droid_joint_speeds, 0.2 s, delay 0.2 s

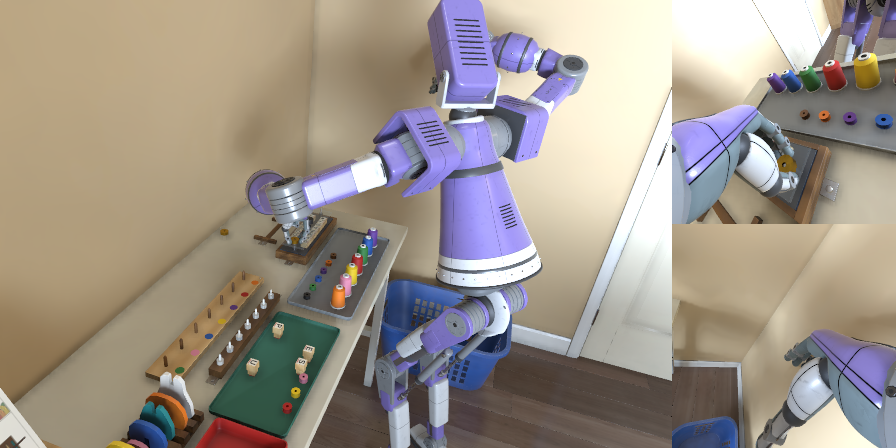R joints 23 115 18 111 102 -64 29, 451 -355 442, 0 0 -100, 100 0 0, 96, tips 15 -12 123, 21 106 124, 4 106 125, -13 107 122. L joints 59 70 -57 94 110 -67 -87, 384 298 67, 0 1 -100, 10 99 1, 20, tips 16 -29 124, 24 -63 125, 6 -64 125, -10 -42 56. Torso joints 462. Base. Camera -760 1061 893, 68 -55 -48, -59 -80 8

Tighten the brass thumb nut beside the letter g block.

[-0.01, -0.01, -0.01, 0.01, -0.01, 0.01, 0.01, 0.00, 0.000, 0.000, 0.000, 0.000, 0.000, 0.000, 0.000, 0.000, 0.000, 0.000, 0.000, 0.000, 0.44, -0.32, -0.47, -0.22, -0.25, -0.63, -0.91, 0.95, 0.000, 0.000, 0.000, 0.000, 0.000, 0.000, 0.000, 0.000, 0.000, 0.000, 0.000, 0.000, 0.005, 0.000, 0.000, 0.00]
